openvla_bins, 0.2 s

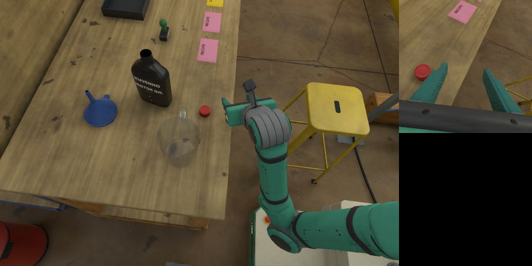R 119 -108 754, -11 -36 92, 98 -19 4, 70. Camera 1577, 3 -44 -90

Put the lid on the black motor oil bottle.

126 127 129 128 127 123 140
